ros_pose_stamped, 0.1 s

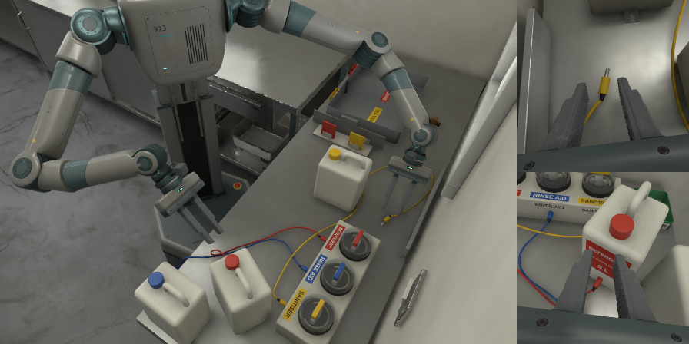R 655 -77 1032, 65 40 -65, 53 -85 1, 28. L 668 523 870, 37 -46 -81, -77 -63 0, 39. Base. Camera 1197 -150 1899, -62 23 -75, 35 94 0
right_pose: {position: {x: 0.6552, y: -0.0767, z: 1.0319}, orientation: {x: -0.871, y: -0.253, z: -0.406, w: 0.112}}
right_gripper: {position: 0.0276}
left_pose: {position: {x: 0.6683, y: 0.5232, z: 0.8698}, orientation: {x: 0.860, y: -0.406, z: 0.280, w: 0.134}}
left_gripper: {position: 0.0392}
base: {forward: 0.0000, left: 0.0000, turn_left: 0.000}

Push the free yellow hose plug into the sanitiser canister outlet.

right_pose: {position: {x: 0.6552, y: -0.0766, z: 1.0319}, orientation: {x: -0.871, y: -0.253, z: -0.406, w: 0.113}}
left_pose: {position: {x: 0.6716, y: 0.5198, z: 0.8601}, orientation: {x: 0.859, y: -0.406, z: 0.280, w: 0.134}}
left_gripper: {position: 0.0312}
base: {forward: 0.0001, left: 0.0001, turn_left: 0.000}
